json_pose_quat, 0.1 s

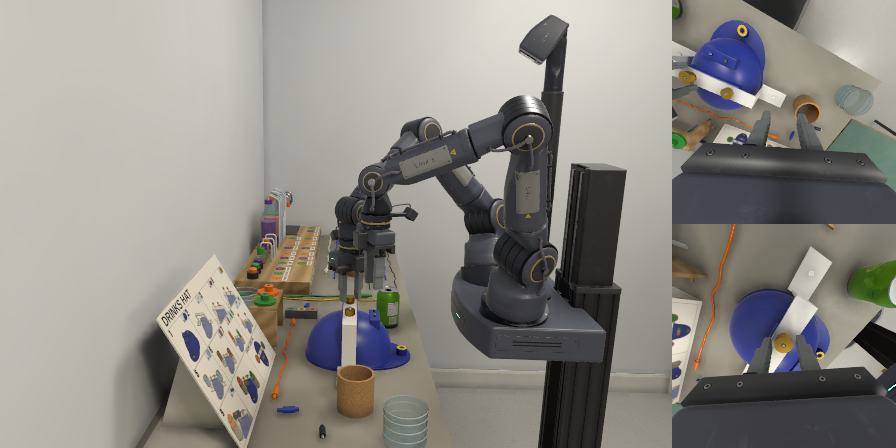R 460 73 145, 0 2 -100, -81 -58 -1, 35. L 406 277 254, 0 1 -100, -37 93 1, 38. Base. Camera 437 1487 648, 4 -98 -22, -100 -5 2
{"right": {"position": [0.460, 0.073, 0.145], "rotation": [0.007, -0.889, 0.458, 0.004], "gripper": 0.035}, "left": {"position": [0.406, 0.277, 0.254], "rotation": [0.000, -0.188, 0.982, 0.003], "gripper": 0.038}, "base": [0.000, 0.000, 0.000]}

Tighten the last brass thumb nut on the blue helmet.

{"right": {"rotation": [0.008, -0.972, 0.234, 0.002]}}
